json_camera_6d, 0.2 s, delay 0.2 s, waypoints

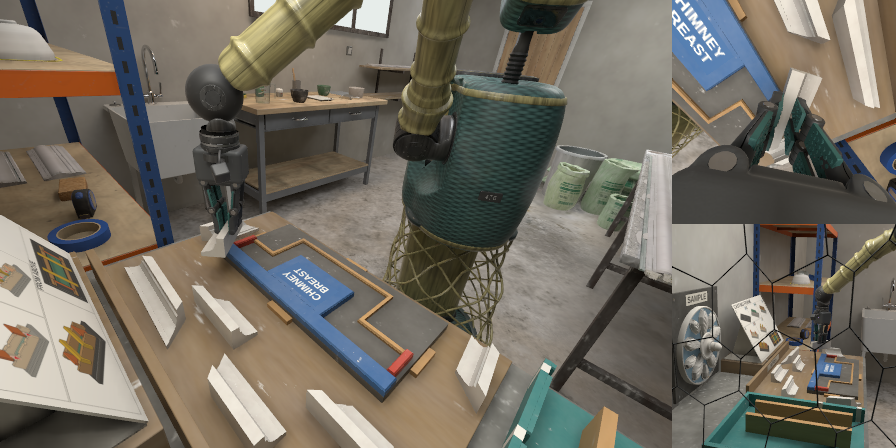R -212 -7 603, -8 87 49, -100 -8 -3, 14. Camera 447, 8 -87 -49
{"arm": {"position": [-0.212, -0.007, 0.603], "rotation": [-0.007, 0.489, -0.872, -0.997, -0.076, -0.034], "gripper": 0.014}}

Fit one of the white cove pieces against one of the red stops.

{"arm": {"position": [-0.201, -0.010, 0.609], "rotation": [-0.651, 0.320, -0.689, -0.754, -0.378, 0.537], "gripper": 0.000}}
